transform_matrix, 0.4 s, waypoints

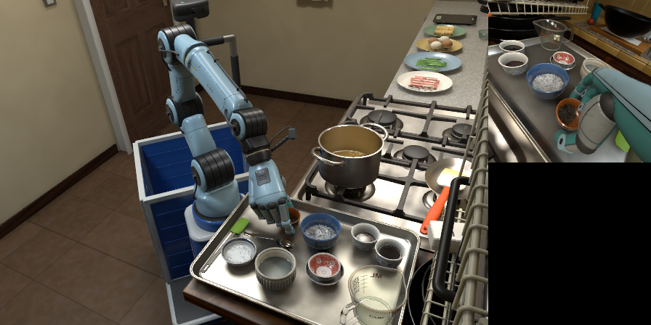R 682 115 24, 12 32 -94, 94 -34 0, 43, tips 18 14 144, 18 97 145, 7 52 88, -12 49 77, -26 47 69. Camera 1376 -153 719, -80 19 -57, 28 96 -8
matrix: 0.324 0.939 0.116 0.682 0.881 -0.344 0.324 0.115 0.344 -0.003 -0.939 0.024; gripper: 0.043; thumb: 0.018 0.014 0.144; index: 0.018 0.097 0.145; middle: 0.007 0.052 0.088; ring: -0.012 0.049 0.077; little: -0.026 0.047 0.069

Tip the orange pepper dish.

matrix: 0.324 0.939 0.116 0.682 0.881 -0.344 0.323 0.115 0.343 -0.003 -0.939 0.048; gripper: 0.036; thumb: 0.018 0.020 0.134; index: 0.018 0.092 0.136; middle: 0.007 0.052 0.087; ring: -0.012 0.048 0.078; little: -0.025 0.047 0.071
